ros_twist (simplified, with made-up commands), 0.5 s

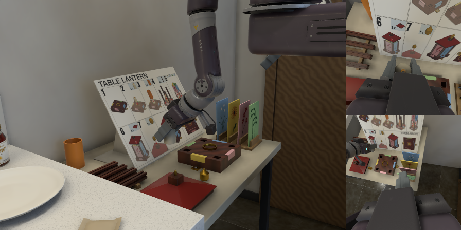R 324 -169 287, 54 40 -74, 59 -81 -1, 0. L 436 175 99, 66 19 -72, 25 -97 -2, 39. Base. Camera -243 681 387, 75 -60 -26, -63 -78 -3

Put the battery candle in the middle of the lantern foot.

right_twist: {linear: {x: 0.000, y: 0.000, z: 0.000}, angular: {x: 0.00, y: 0.00, z: 0.00}}
right_gripper: {position: 0.000}
left_twist: {linear: {x: -0.066, y: -0.126, z: 0.031}, angular: {x: -0.01, y: -0.01, z: -0.71}}
left_gripper: {position: 0.026}
cmd_vel: {linear: {x: 0.000, y: 0.000}, angular: {z: 0.000}}
